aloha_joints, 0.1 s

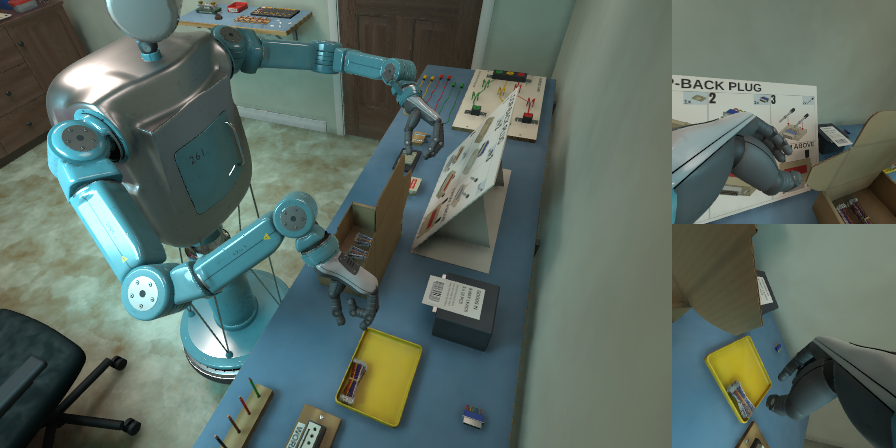R joints 60 28 -39 94 19 -93 16, 614 -262 151, 4 -39 -92, 99 14 -1, 14, tips 15 27 124, 16 67 125, 6 44 74. L joints 64 54 -53 89 94 -43 37, 602 207 199, 0 -77 -64, -100 0 0, 26, tips 15 -26 125, 21 -67 125, 4 -67 125. Torso joints 297. Base. Camera 776 -613 783, -32 63 -71, 92 39 -6
[1.124, 0.944, -0.928, 1.561, 1.637, -0.746, 0.638, 0.27, 0.015, -0.026, 0.125, 0.021, -0.067, 0.125, 0.004, -0.067, 0.125, 1.042, 0.494, -0.689, 1.638, 0.330, -1.624, 0.271, 0.14, 0.015, 0.027, 0.124, 0.016, 0.067, 0.125, 0.006, 0.044, 0.074, 0.297, 0.000, 0.000, 0.000]

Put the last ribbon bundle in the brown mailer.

[1.123, 0.944, -0.928, 1.561, 1.638, -0.746, 0.638, 0.27, 0.015, -0.026, 0.125, 0.021, -0.067, 0.126, 0.004, -0.067, 0.125, 1.036, 0.489, -0.689, 1.499, 0.251, -1.547, 0.320, 0.15, 0.015, 0.027, 0.124, 0.015, 0.067, 0.125, 0.006, 0.044, 0.074, 0.297, 0.000, 0.000, 0.000]
